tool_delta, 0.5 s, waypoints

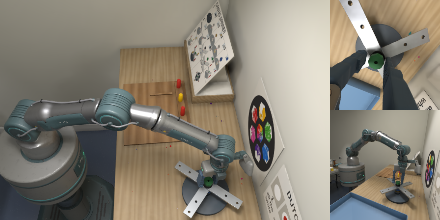R 196 1146 506, 0 100 0, 97 0 24, 46. Base. Camera 1260, 0 80 60, 100 0 0

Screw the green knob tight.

R519488500500500373500 B500500500
